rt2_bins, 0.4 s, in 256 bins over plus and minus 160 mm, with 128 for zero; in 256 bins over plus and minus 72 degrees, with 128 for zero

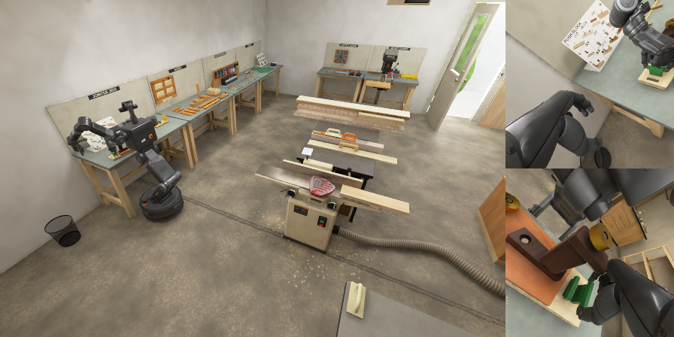R 323 160 920, 4 28 -96, -99 12 -1, 33, tips 16 13 124, 15 78 125, 6 44 66, -10 42 58, -21 40 53. L 345 432 1065, 0 0 -100, -87 49 0, 48, tips 15 -15 124, 24 -78 125, 6 -78 125, -10 -40 66, -21 -39 60. Base. Camera -2044 1401 2289, 36 -72 -59, -90 -44 -1

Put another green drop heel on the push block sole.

0 128 128 124 128 128 128 207 128 128 128 128 128 128 128 128 128 128 128 128 128 128 128 128 128 128 128 128 128 128 128 128 128 128 128 128 128 128 128 128 128 128 128 128 128 128 128 128
